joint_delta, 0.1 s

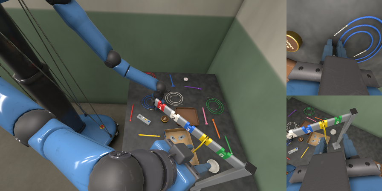R joints 1 62 62 38 -85 -57, 816 -89 542, 51 61 -61, 85 -48 22, 44. L joints 12 29 43 0 -72 -137, 568 319 16, 0 0 -100, -81 58 0, 14. Torso joints 789. Base. Camera 742 -233 913, -28 53 -80, 87 49 3

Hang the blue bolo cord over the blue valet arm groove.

R500502496500502499500 L498513471500516503500 B500500500
